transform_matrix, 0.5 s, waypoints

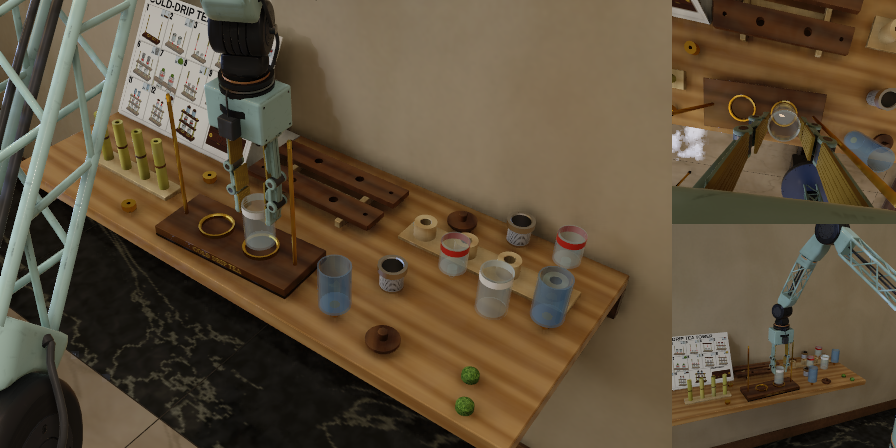R 783 164 129, 0 0 -100, -21 -98 0, 56. Base. Camera -164 -387 957, 72 30 -63, 39 -92 0
matrix: 0.977 -0.211 0.003 0.783 -0.211 -0.977 0.001 0.164 0.003 -0.001 -1.000 0.129; gripper: 0.056
base: 0.000 0.000 0.000

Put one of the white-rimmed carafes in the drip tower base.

matrix: 0.977 -0.211 0.003 0.782 -0.211 -0.977 0.000 0.164 0.003 -0.001 -1.000 0.114; gripper: 0.047
